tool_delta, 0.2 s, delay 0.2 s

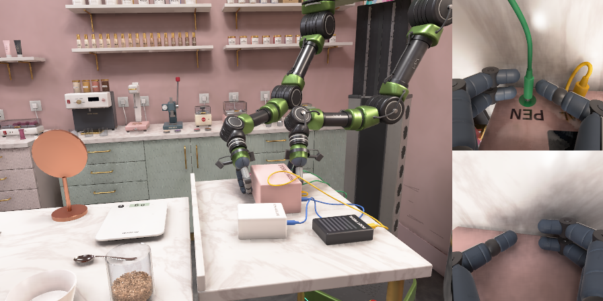R 60 385 969, 19 95 -25, -7 26 96, 23, tips 0 -21 129, 12 20 130, -12 20 130. L 216 384 1003, -10 99 3, 0 3 -100, 19, tips 0 18 129, 12 -17 130, -12 -20 131. Base. Camera 401, -1 24 97, 100 3 0

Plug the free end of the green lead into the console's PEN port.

R498501501500500500501i500500500m500503502 L505500502499496499499t500500500i500500500m500503500 B500500500
